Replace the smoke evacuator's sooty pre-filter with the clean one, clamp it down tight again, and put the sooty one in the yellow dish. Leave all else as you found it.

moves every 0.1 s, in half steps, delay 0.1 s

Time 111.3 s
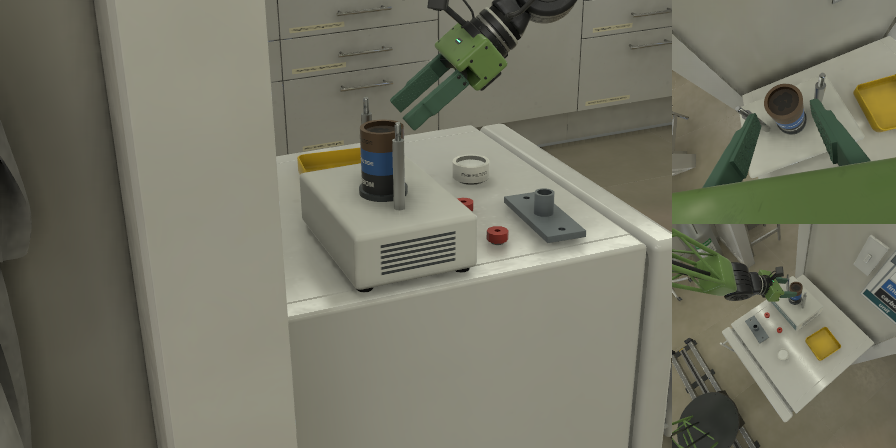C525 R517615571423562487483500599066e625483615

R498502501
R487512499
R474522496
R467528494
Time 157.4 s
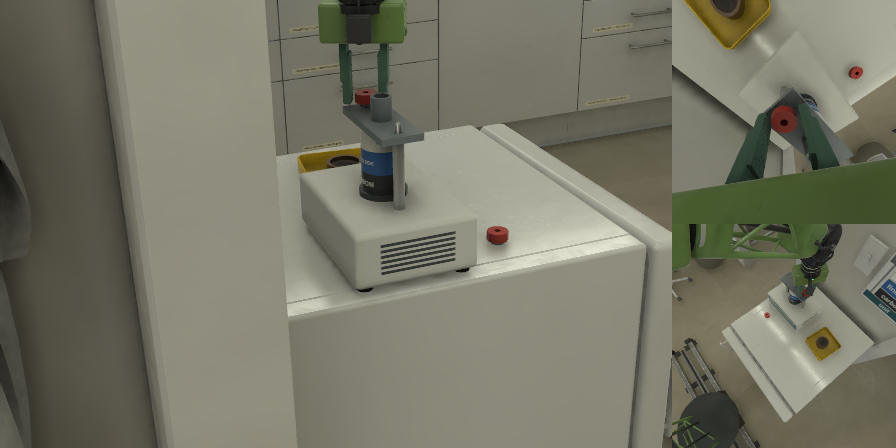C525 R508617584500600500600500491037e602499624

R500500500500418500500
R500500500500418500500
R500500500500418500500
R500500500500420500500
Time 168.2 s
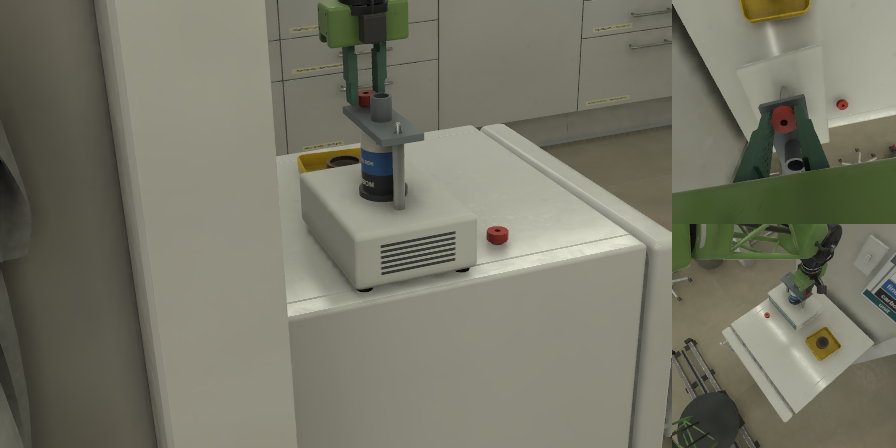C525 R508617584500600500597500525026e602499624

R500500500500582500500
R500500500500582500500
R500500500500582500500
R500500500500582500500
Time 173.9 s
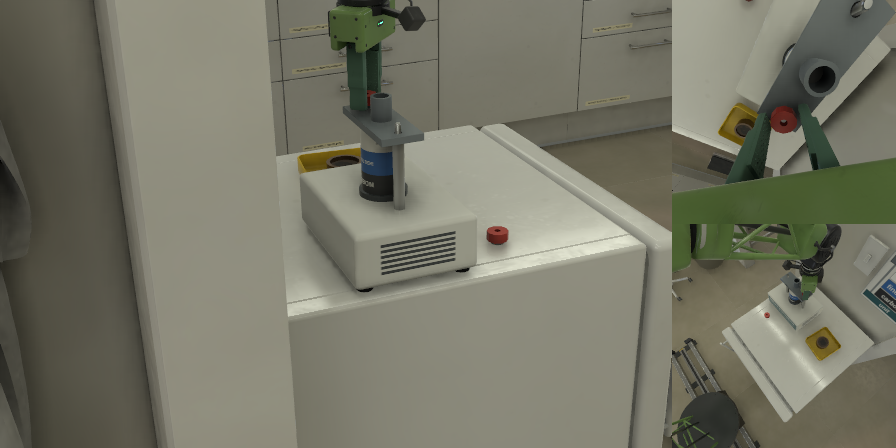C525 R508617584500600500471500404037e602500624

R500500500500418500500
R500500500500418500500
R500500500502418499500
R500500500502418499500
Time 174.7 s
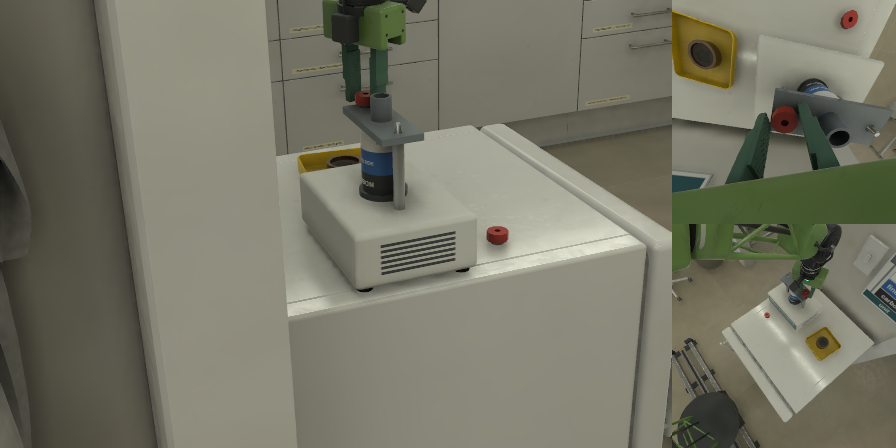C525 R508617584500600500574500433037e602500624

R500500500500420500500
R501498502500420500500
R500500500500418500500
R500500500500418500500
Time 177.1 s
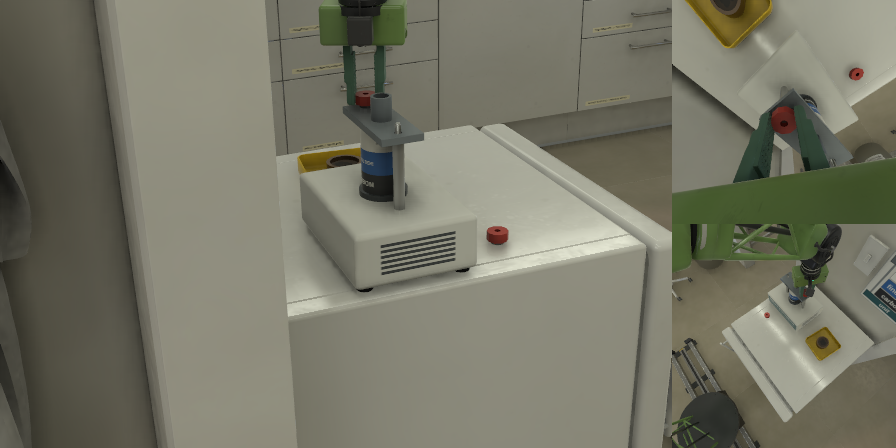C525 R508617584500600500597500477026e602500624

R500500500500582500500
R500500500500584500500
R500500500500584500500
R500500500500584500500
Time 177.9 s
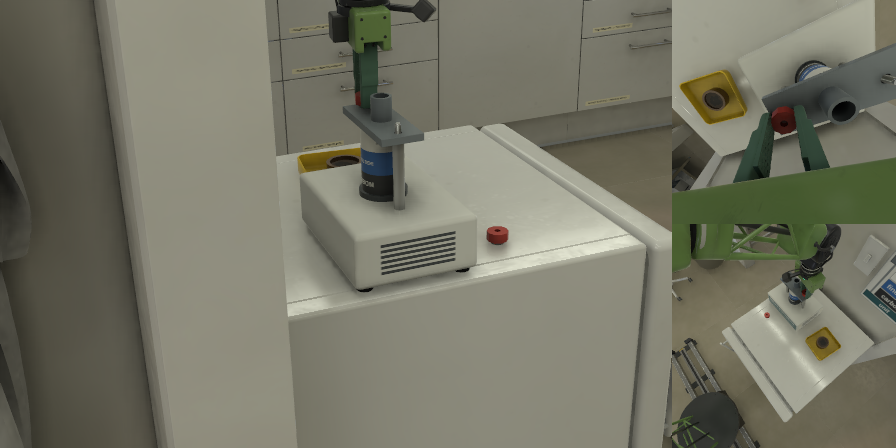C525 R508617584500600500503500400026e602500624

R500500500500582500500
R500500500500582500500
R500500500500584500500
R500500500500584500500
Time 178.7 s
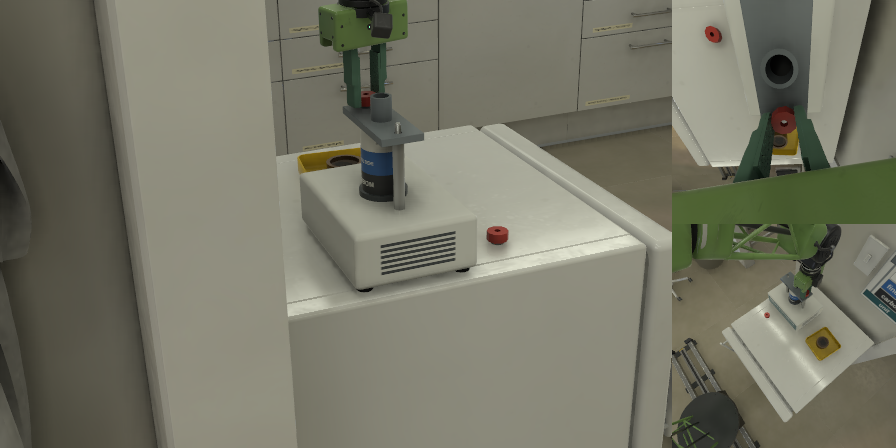C525 R508618584500600500410500456026e602500624

R501500502500584500500
R500500500500584500500
R501500502500584500500
R501500502500582500500
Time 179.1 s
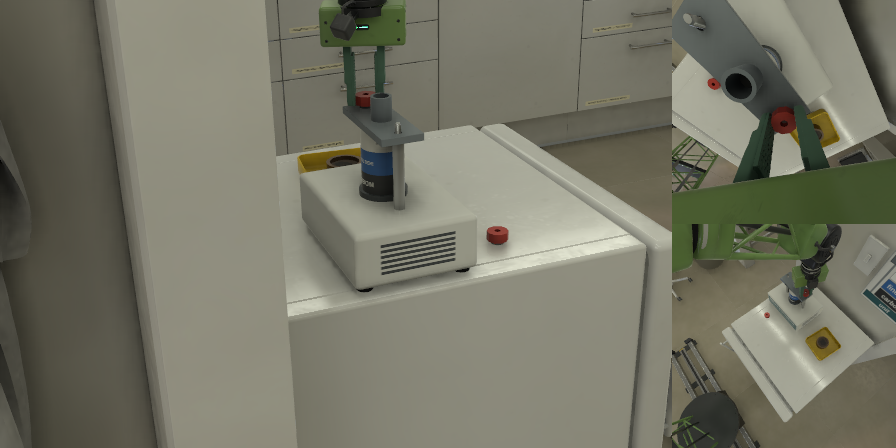C525 R508618584500600500401500516026e601500624

R501500502500560500500
R500500500500530500500
hold
hold
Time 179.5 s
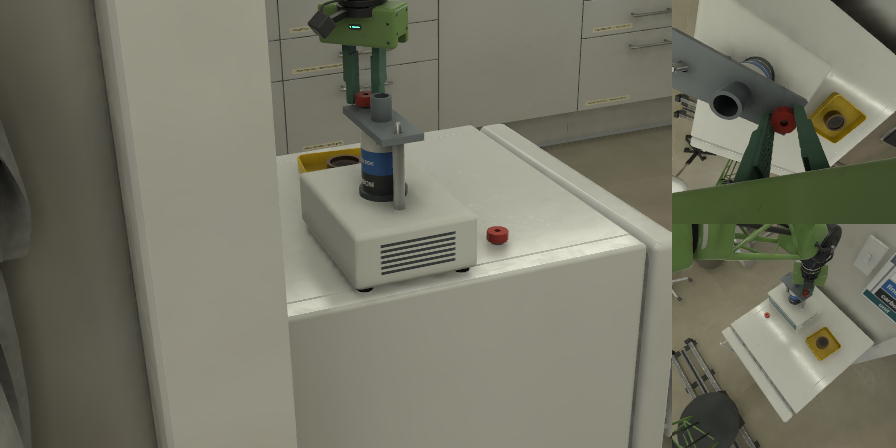C525 R508618584500600500412500547026e601500624

R501500502500504500513
hold
hold
hold
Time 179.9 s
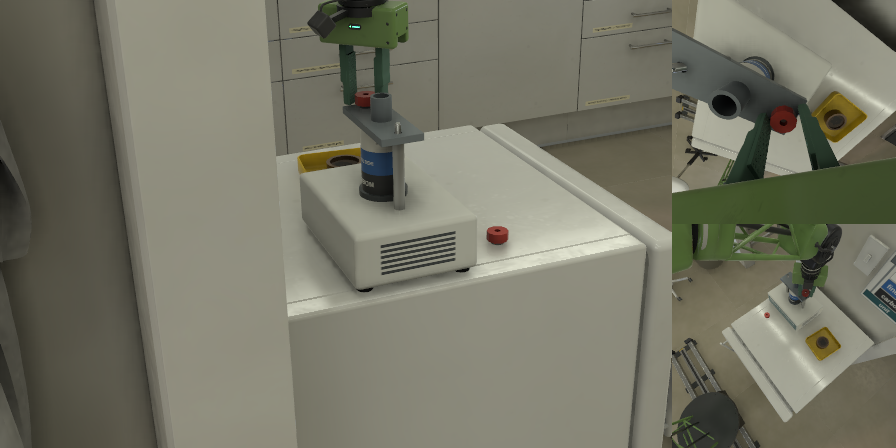C525 R508618584500600500412500548040e601500624

R499492498
R499472498
R508454498500492500500
R531444492500468500500
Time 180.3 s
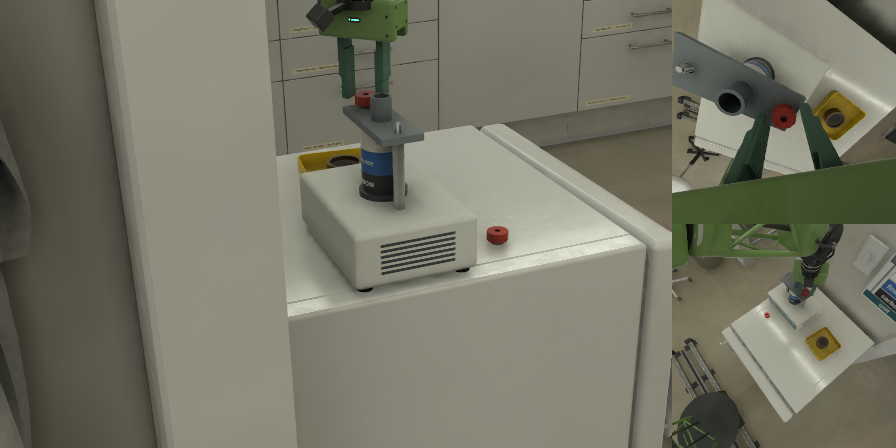C525 R508614584500600500412500548040e602499624

R553450482500446500500
R566472477500434500500
R569498478500430500500
R565514479500428500500
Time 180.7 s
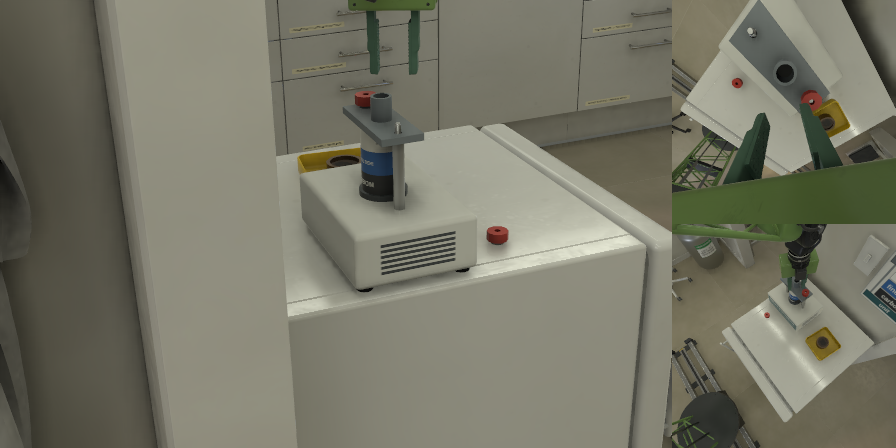C525 R521606580500600500400500503040e613489624

R561520480500430500504
R554526484499430498500
R550532485501430498500
R546536486500430500500
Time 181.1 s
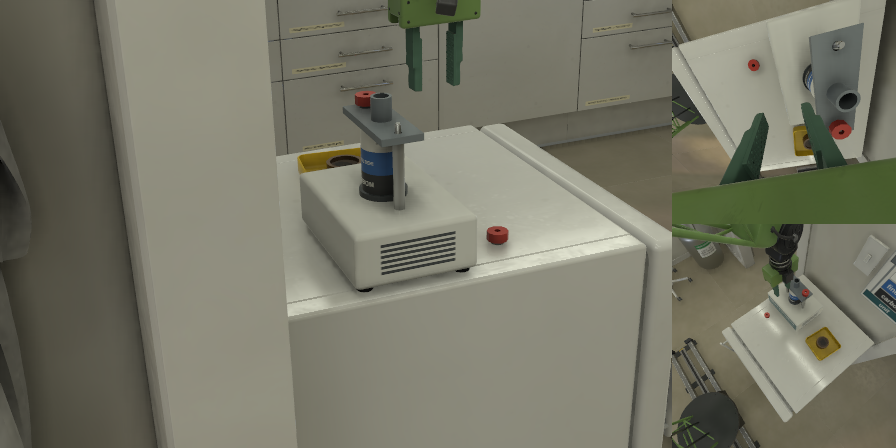C525 R533612576500600500412500453044e619485621

R542538487500428500500
R536540489500428500500
R534544487500430500500
R532546490500430500500
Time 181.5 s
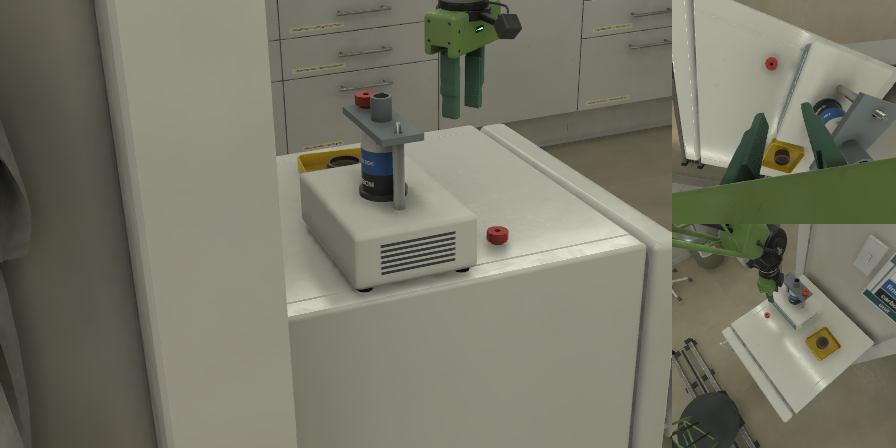C525 R540619574500600500443500418044e620485619

R531550492499430498500
R527554491499430498500
R525556492500428500500
R521558493500428500500
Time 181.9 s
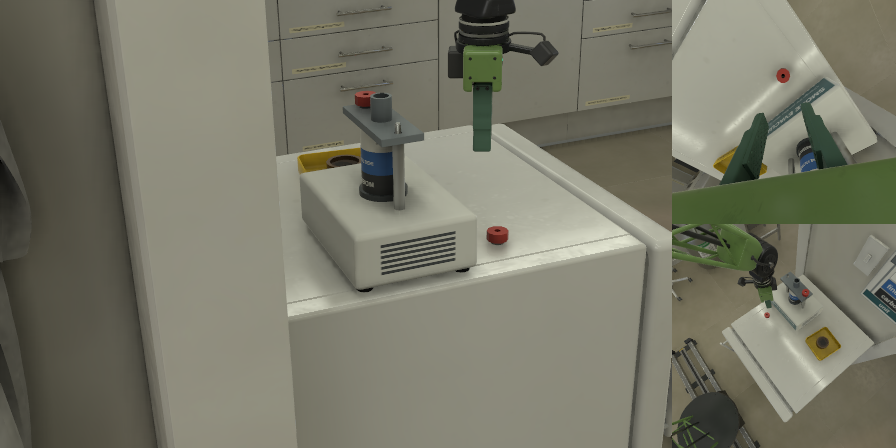C525 R547632572500600500498500400044e619488614

R519562495500430500500
R515570496500430500500
R514574496500432500500
R507572496500442500500
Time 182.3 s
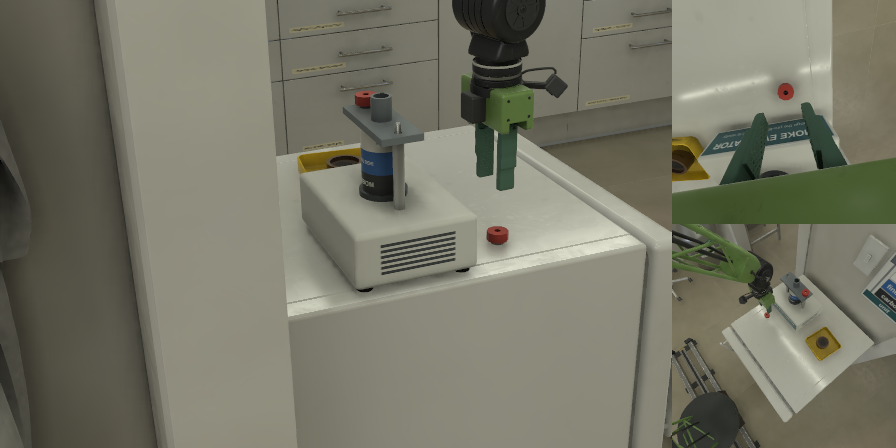C525 R550646571500600500548500412044e614495609

R506566498500454500500
R504548499500470500500
R502530499500484500500
R500512500
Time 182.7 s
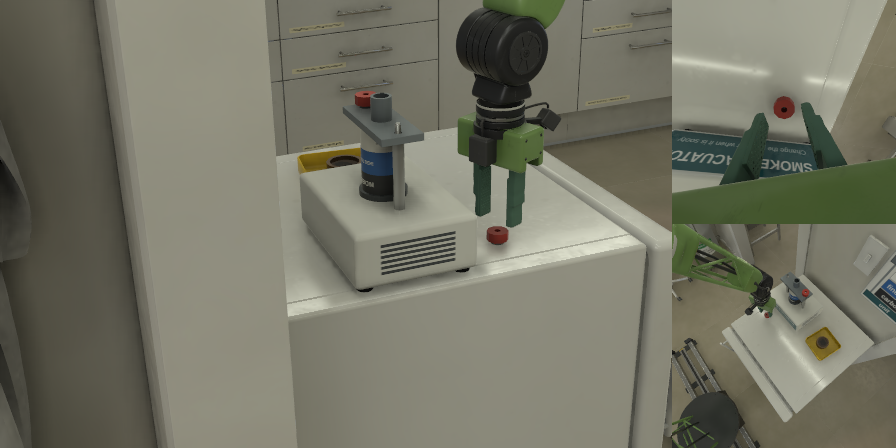C525 R551657570500600500568500427044e610501606

R498504501
hold
hold
hold
R502516499500500500496
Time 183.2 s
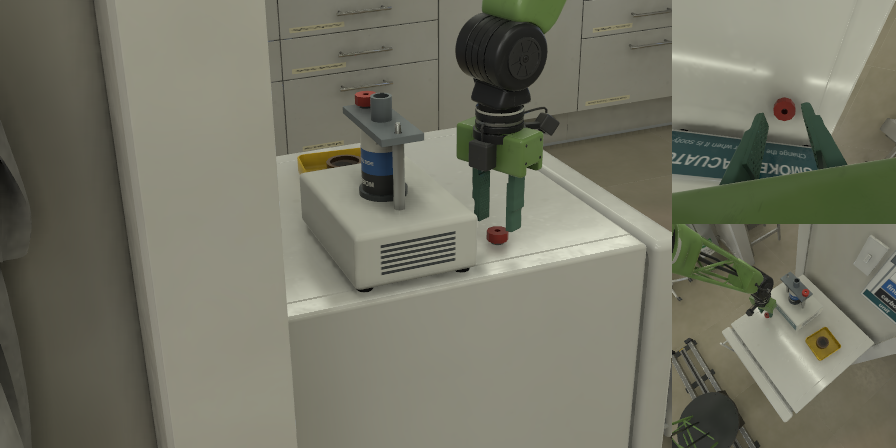C525 R551657570500600500568500427044e609501606

R502530499
R500534500
R500524500
R500512500
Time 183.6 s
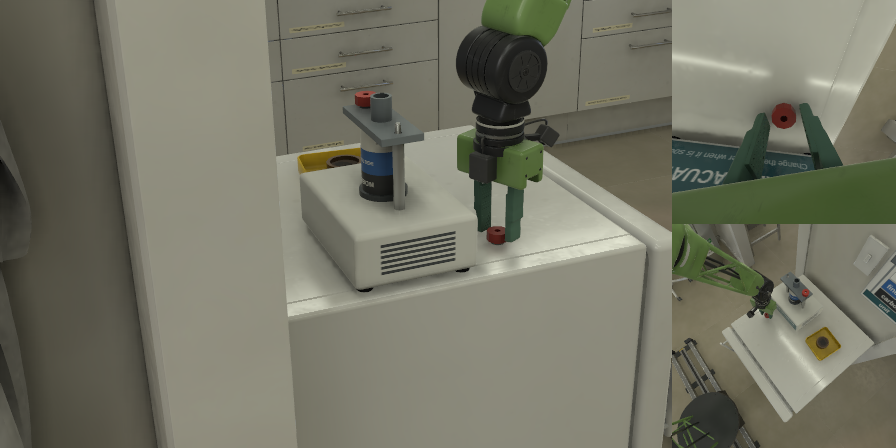C525 R551662570500600500568500427040e607504605

hold
hold
R500500500500500500478
hold
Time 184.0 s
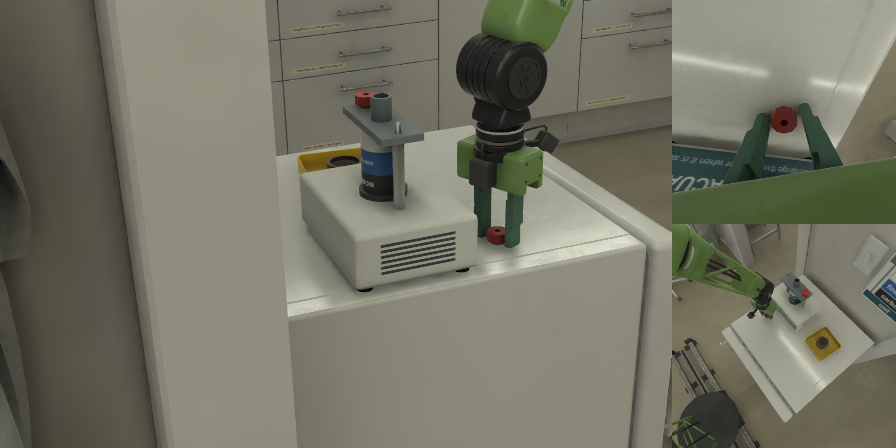C525 R551664570500600500568500427040e607505604

hold
hold
hold
hold
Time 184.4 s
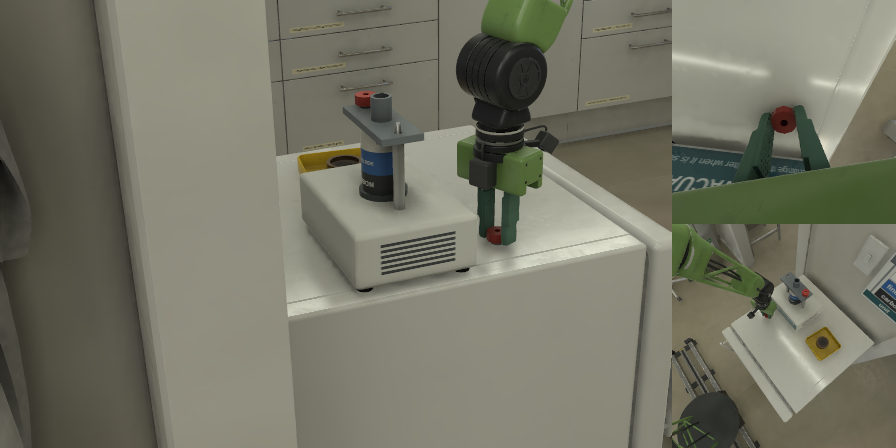C525 R551664570500600500568500427027e607505604

hold
hold
R500480500500492500500
R498458501500480500500
R496438499500462500500
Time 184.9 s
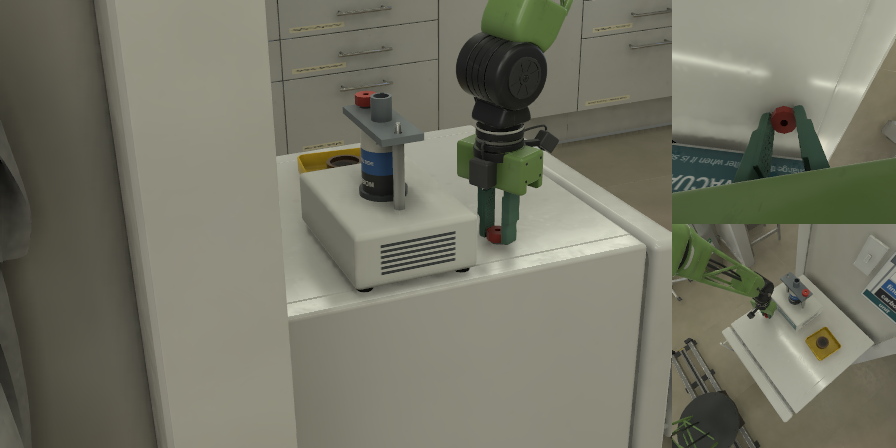C525 R551663570500600500570500428026e607504605

R493432498500446500500
R491432496500438500500
R489436497500436500500
R486444495500434500500
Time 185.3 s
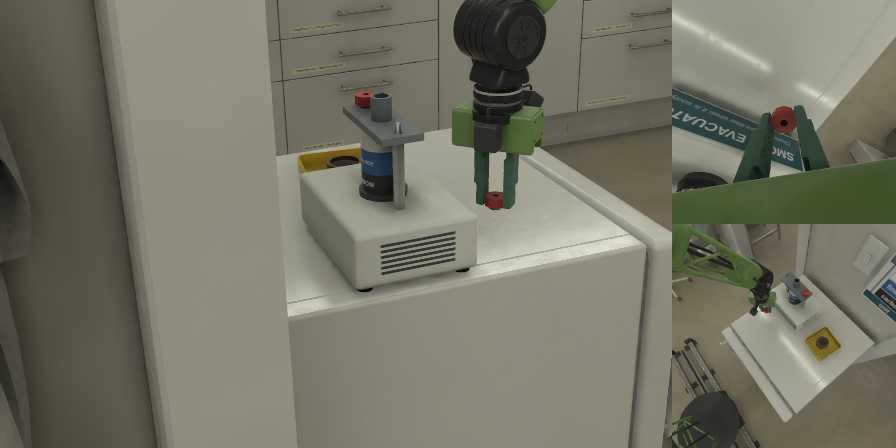C525 R550649570500600500591500458026e613496608

R484446494500434500500
R484448494500436500500
R482454492500436500500
R481454490500434500500
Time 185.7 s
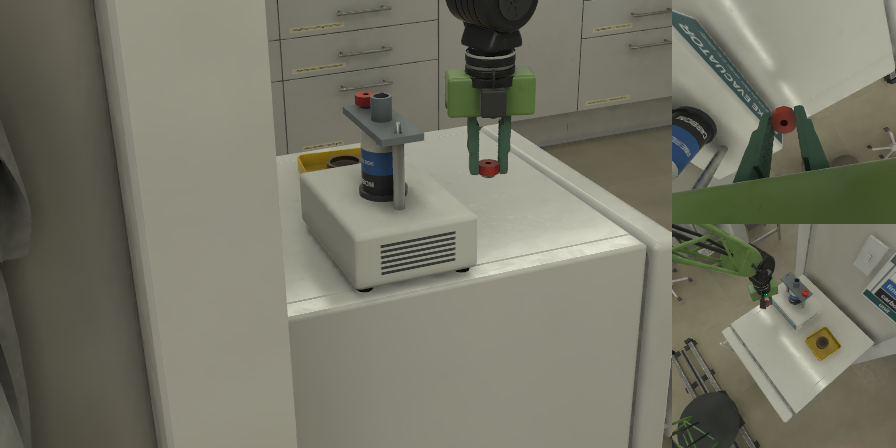C525 R547637569500600500600500505026e616492611

R479456491500434500500
R477458491500434500500
R475460490500434500500
R472460489500436500500
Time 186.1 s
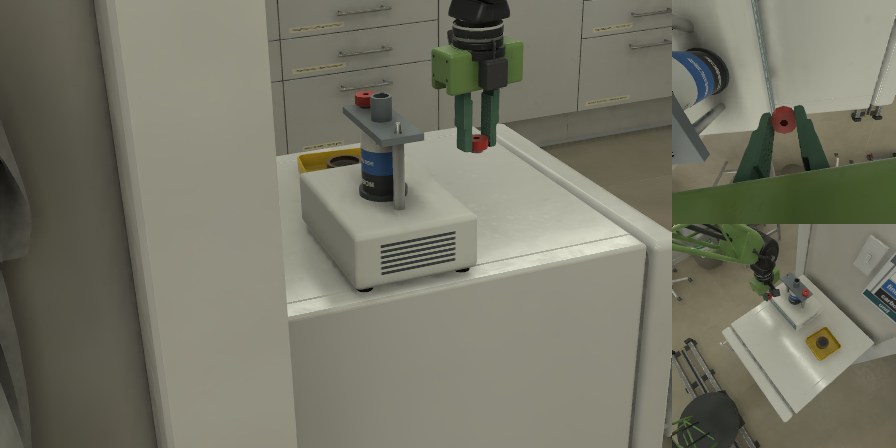C525 R542627567500600500586500551026e618490612

R470462489500436500500
R468462488500434500500
R465464486500434500500
R461464485500434500500
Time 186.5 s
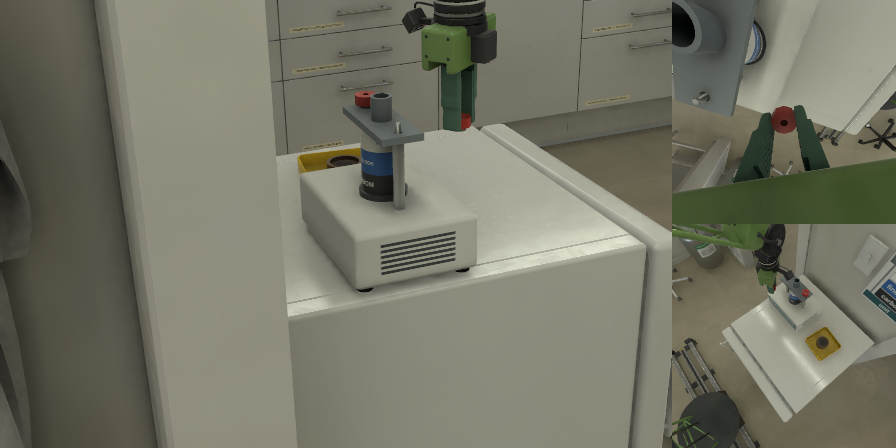C525 R536619564500600500552500585026e618490613

R457466484500434500500
R451468480500436500500
R446474477498438501500
R447488479498444501500
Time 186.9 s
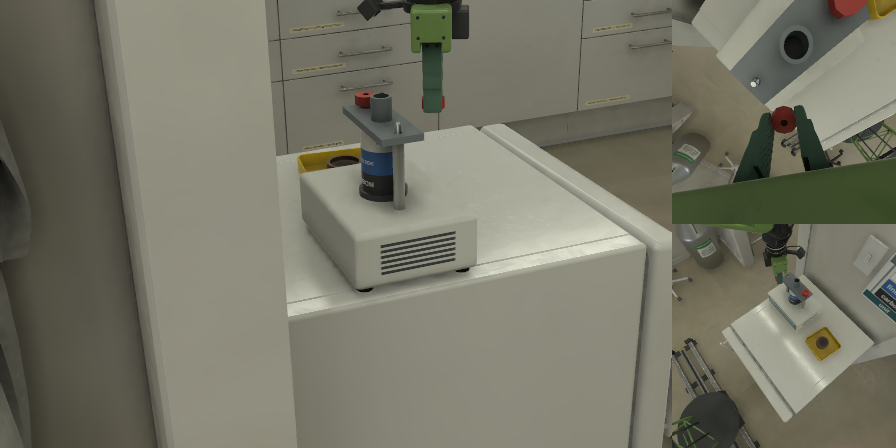C525 R525611560500600500500500600026e613495611

R450504482500454500500
R468516488501470502500
R486522493501486502500
R499510498
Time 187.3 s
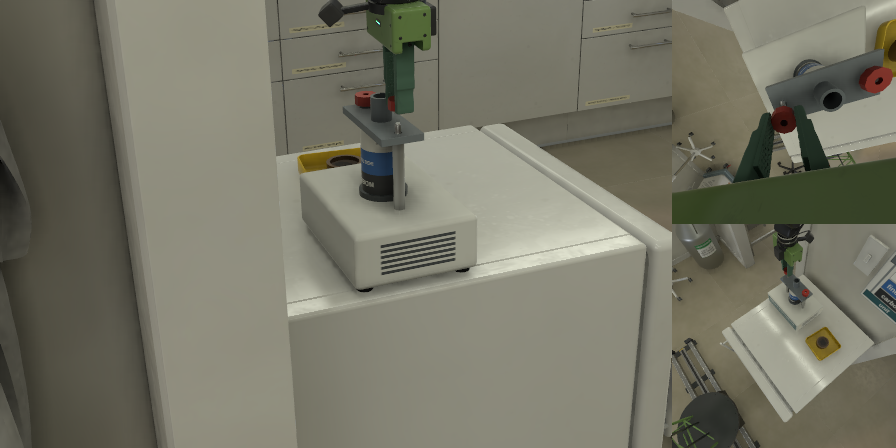C525 R517612557501600500473500596026e608500609

R500504500500498500500
hold
hold
R500508500
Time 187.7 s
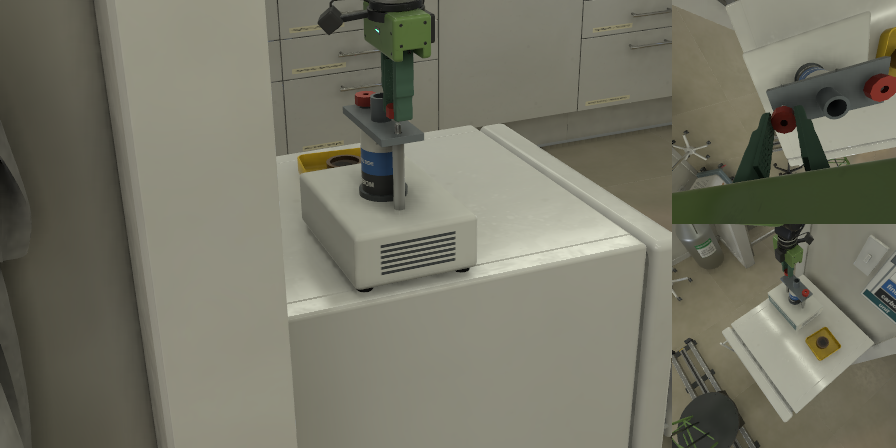C525 R517613557500600500470500595026e608501609

R500514500
R500512500
hold
R500500500
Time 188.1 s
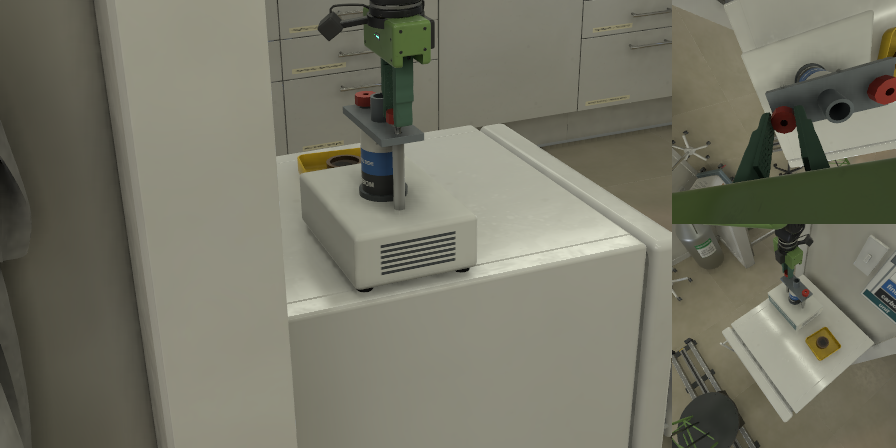C525 R517615557500600500470500595026e607502609

hold
R500502500
R500506500
R500510500500506500500
R500508500500534500500
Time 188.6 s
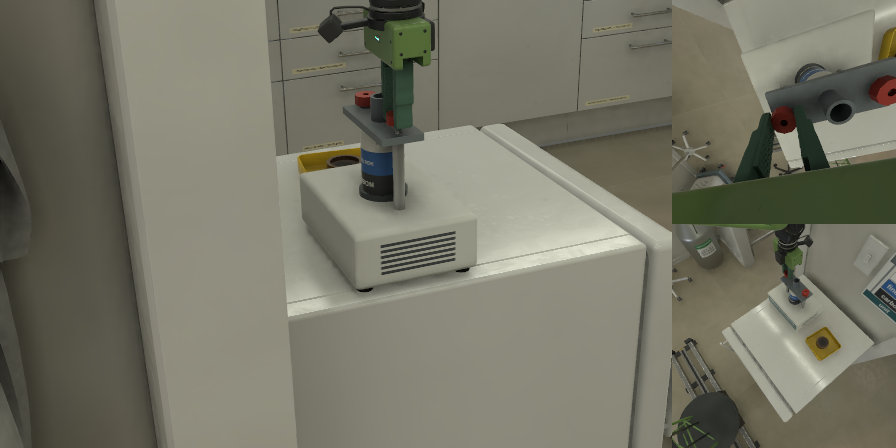C525 R517616557500600500472500596027e607502609

R500502500498566501500
R500502500500582500500
R500502500500584500500
R500502500500584500500
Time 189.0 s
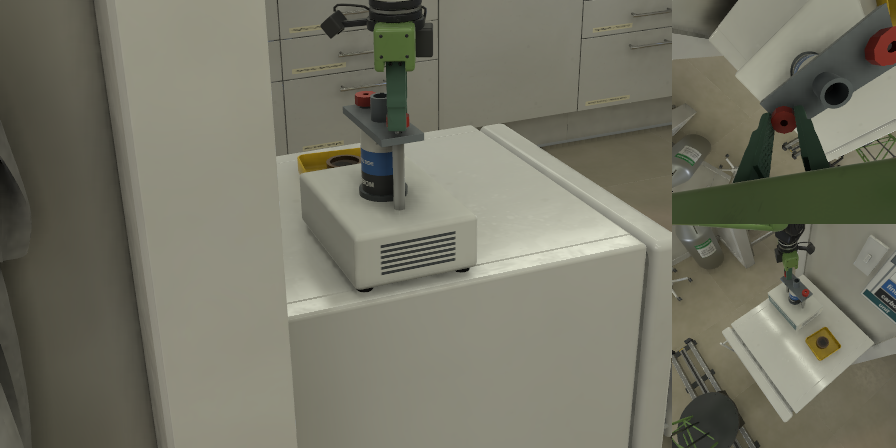C525 R517616557500600500517500598026e607502609

R500502500500584500500
R500502500500584500500
R500502500500584500500
R500502500500582500500
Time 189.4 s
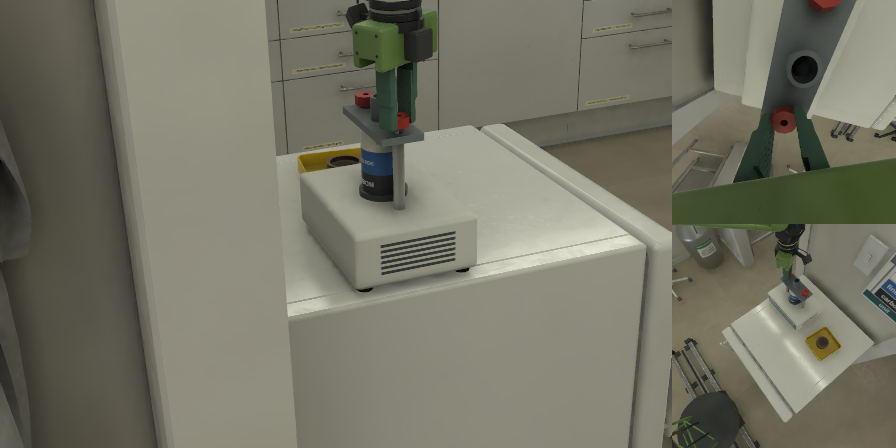C525 R517616557500600500571500570026e607502609

R500502500500582500500
R500502500500584500500
R500502500500584500500
R500502500500584500500
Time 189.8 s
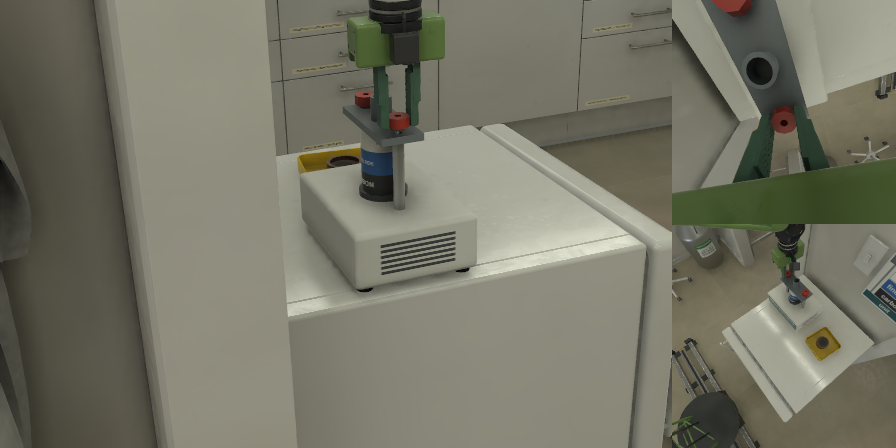C525 R517616557500600500600500508026e607502609

R500502500500584500500
R500502500500582500500
R500502500500582500500
R500502500500584500500
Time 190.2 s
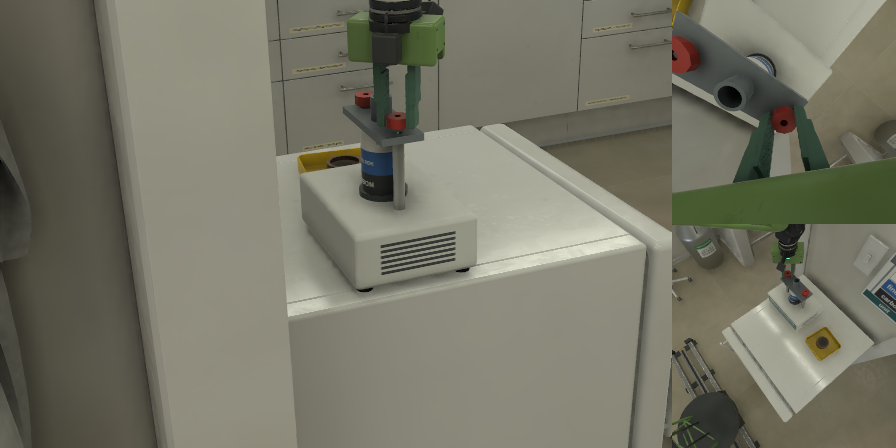C525 R517616557500600500586500449026e607502609

R500502500500584500500
R500502500500584500500
R500502500500582500500
R500502500500582500500
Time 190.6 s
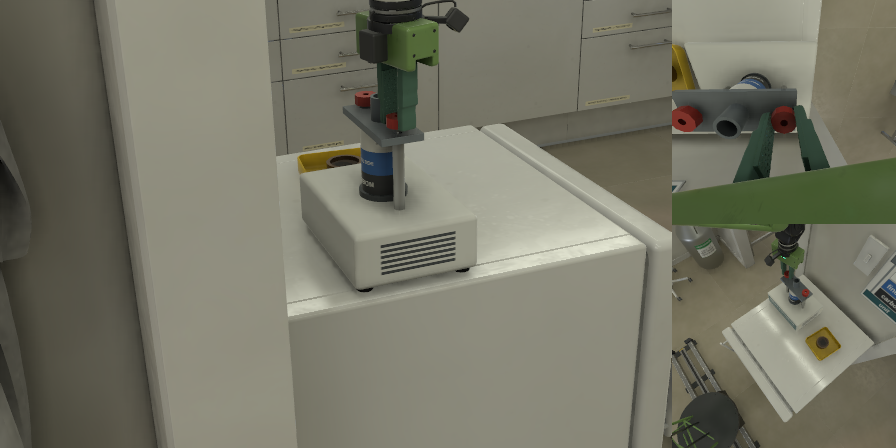C525 R517616557500600500541500409026e607502609

R500502500500584500500
R500502500500584500500
R500502500500584500500
R500502500500584500500
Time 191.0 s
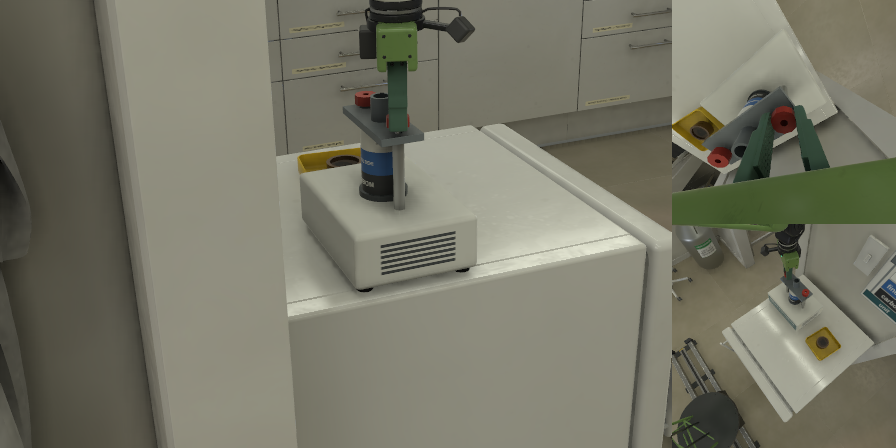C525 R517616557500600500480500402026e607502609

R500502500500582500500
R500502500500582500500
R500502500500584500500
R500502500500584500500
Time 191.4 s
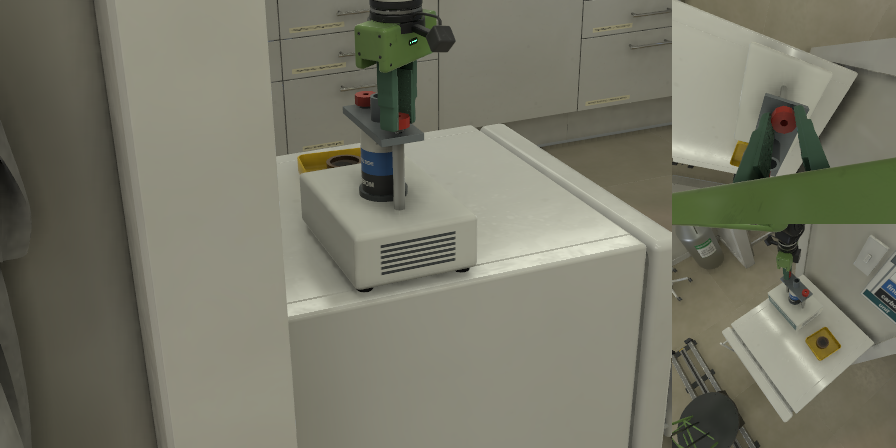C525 R517616557500600500427500432026e607502609

R500502500500584500500
R500502500500584500500
R501502502500582500500
R501502502500582500500
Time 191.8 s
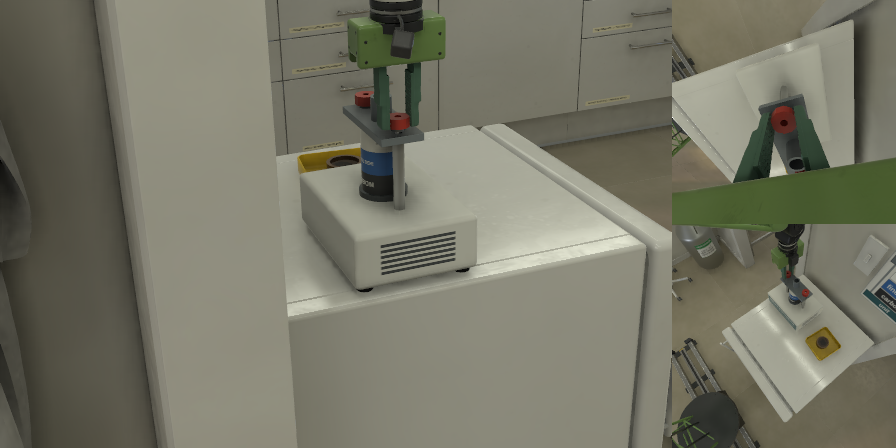C525 R517616557500600500401500486026e607502609

R500502500500584500500
R500502500500584500500
R500502500500584500500
R501502502500584500500
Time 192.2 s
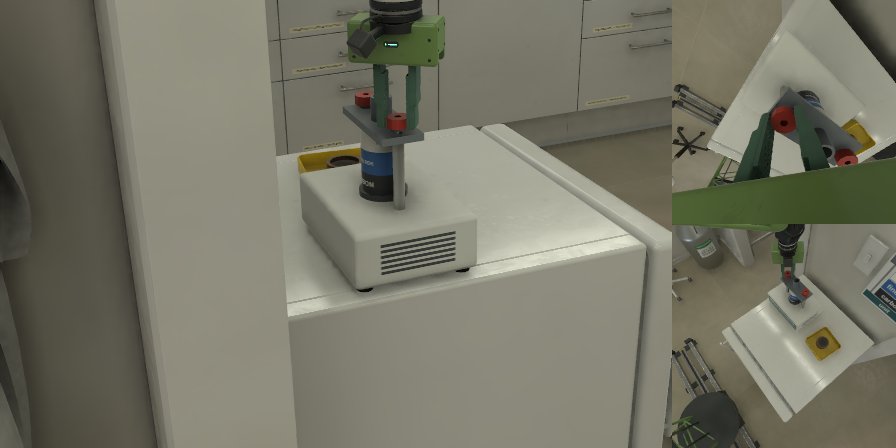C525 R517616557500600500408500539026e607502609

R501502502500572500500
R501502502500542500500
hold
hold
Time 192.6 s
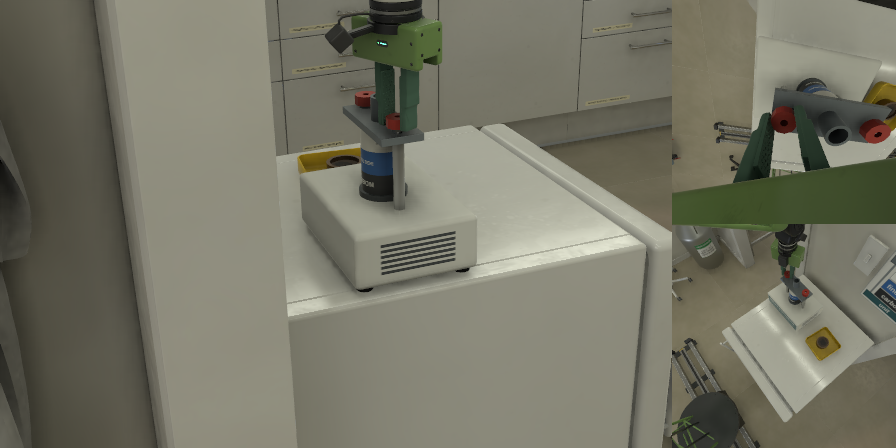C525 R517616557500600500432500574026e607502609

R500500500500500500500
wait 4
R500500500500500500510
hold
hold
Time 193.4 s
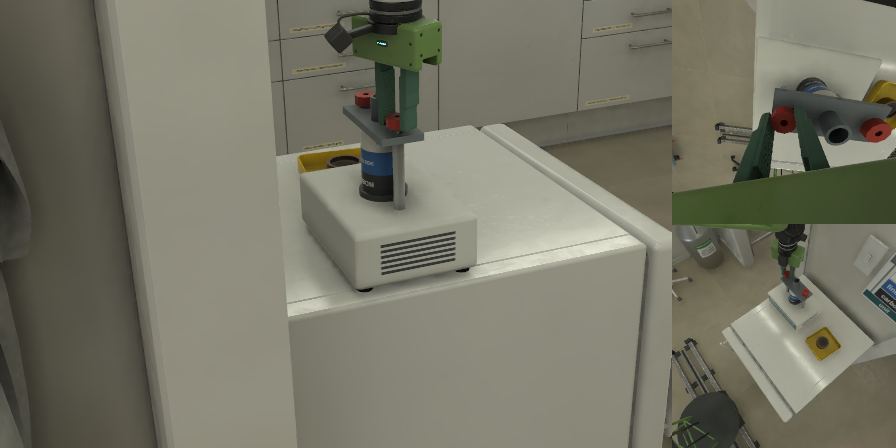C525 R517616557500600500433500574034e607502609

hold
R500500500500482500500
R500500500500452500500
R501502502500432500500
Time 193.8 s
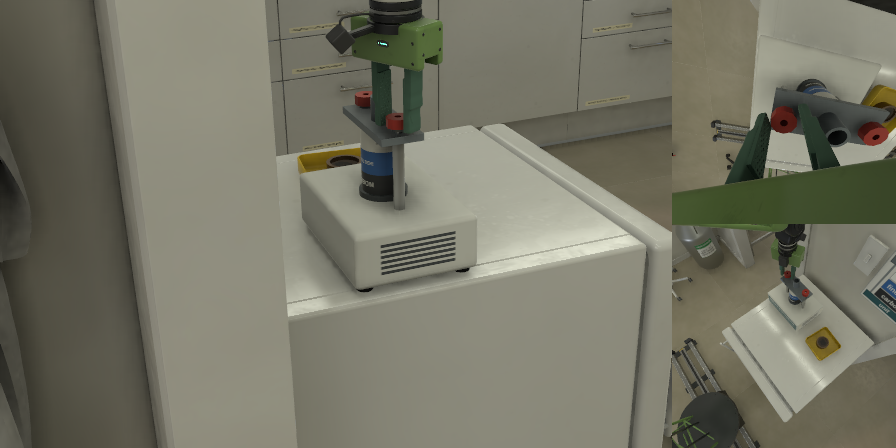C525 R517616557500600500426500567037e607502609

R501502502500424500500
R500500500500420500500
R500500500500418500500
R500500500500418500500
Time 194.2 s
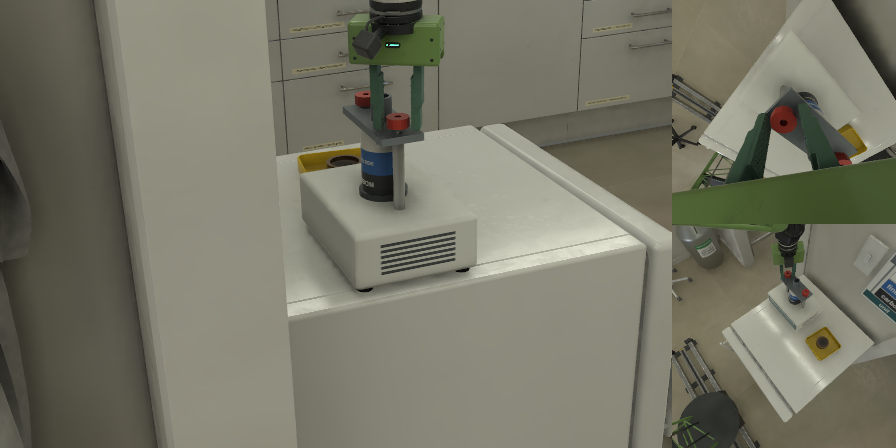C525 R517617557500600500401500516037e607502609

R500500500500420500500
R500500500500420500500
R500500500500418500500
R500500500500418500500
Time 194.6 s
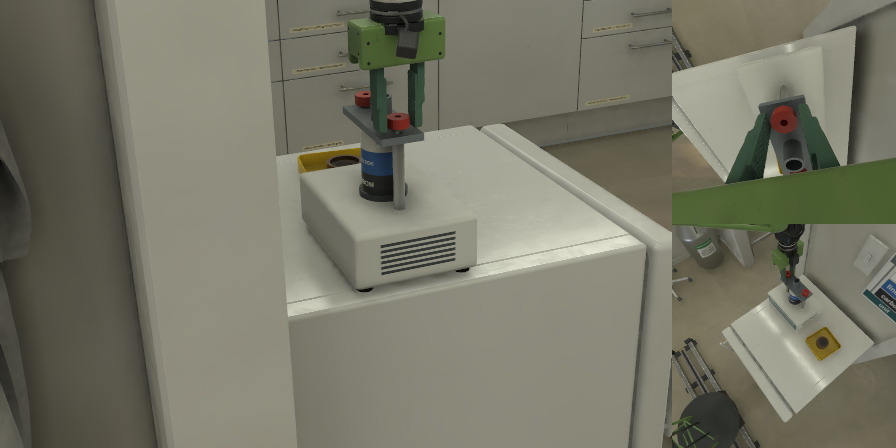C525 R517617557500600500413500451037e607502609

R500500500500420500500
R500500500500420500500
R500500500500418500500
R500500500502418499500
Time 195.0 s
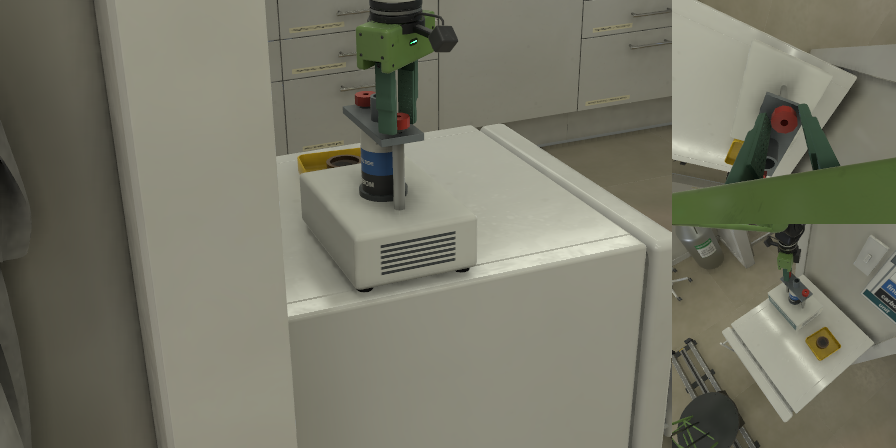C525 R517617557500600500456499410037e607502609

R500500500502418499500
R500500500500420500500
R500500500500420500500
R500500500500418500500
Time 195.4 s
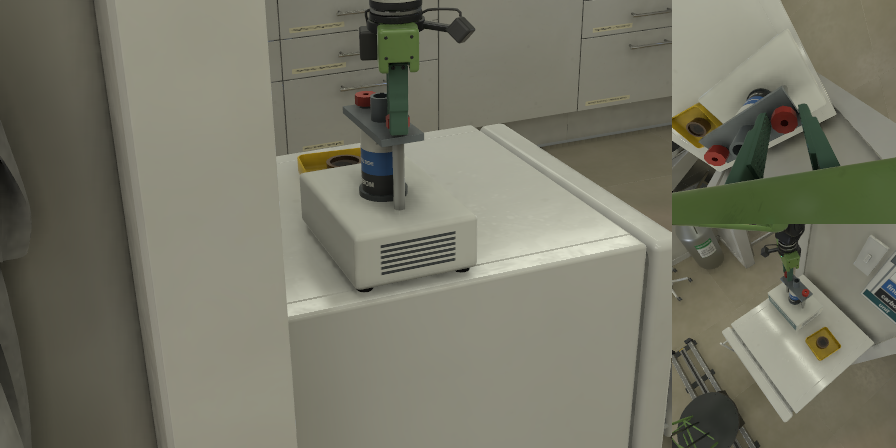C525 R517616557500600500515500401037e607502609

R499502498500418500500
R500500500500420500500
R500500500500420500500
R500500500500418500500
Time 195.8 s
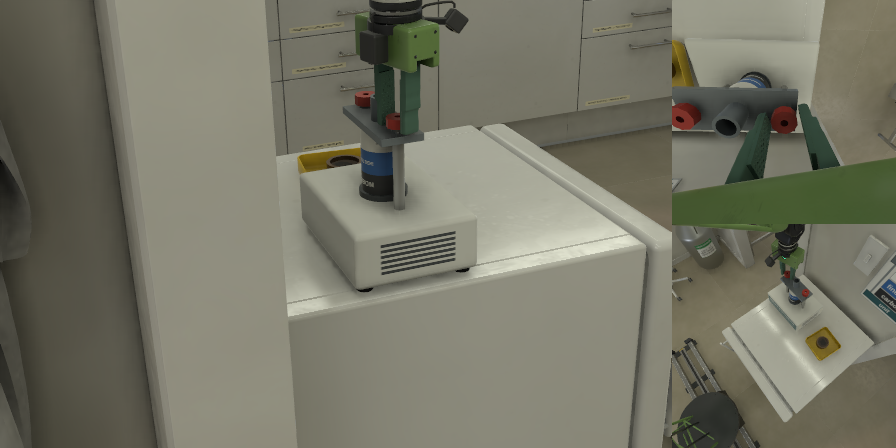C525 R517617557500600500563500422037e607502609

R500500500500418500500
R500500500500420500500
R500500500500420500500
R500500500500418500500
